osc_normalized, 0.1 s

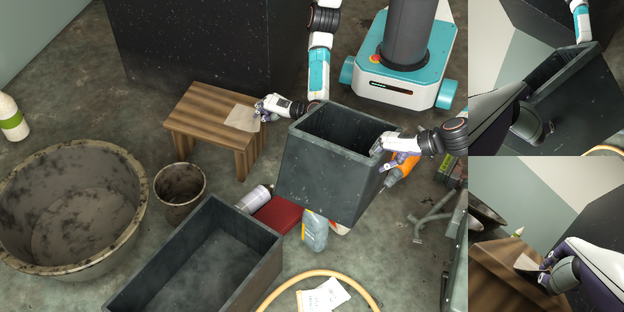R 506 -367 240, 0 -65 -76, 0 -76 65, 0, tips 18 43 121, 22 56 121, 6 36 87, -9 32 78, -18 32 70. L 741 83 465, 36 -35 -87, 23 93 -28, 2, tips 15 -32 122, 21 -50 120, 4 -49 121, -13 -50 119, -27 -63 107. Camera 1650 192 1583, -55 -32 -77, -43 90 -7

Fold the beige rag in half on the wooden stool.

[0.001, -0.037, 0.028, 0.090, -0.008, 0.000, 1.00, 0.000, 0.000, 0.000, 0.000, 0.000, 0.000, 0.000, 0.000, 0.000, 0.000, 0.000, 0.000, 0.000, 0.000, 0.000, 0.000, 0.000, 0.000, 0.000, 0.000, 0.000, 1.00, 0.000, 0.000, 0.000, 0.000, 0.000, 0.000, 0.000, 0.000, 0.000, 0.000, 0.000, 0.000, 0.000, 0.000, 0.000]
